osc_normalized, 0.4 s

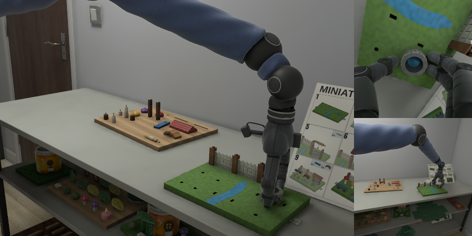R 237 -1216 43, 0 2 -100, 100 9 0, 59, tips 0 -41 176, 15 40 178, -15 40 178. Base. Camera -589 -1388 475, 85 44 -30, 47 -88 2

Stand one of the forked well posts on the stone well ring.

[0.012, 0.014, 0.075, 0.002, 0.002, 0.006, 0.35, 0.000, 0.052, 0.000, 0.000, -0.055, 0.000, 0.000, -0.049, 0.000, 0.000, 0.000, 0.000]
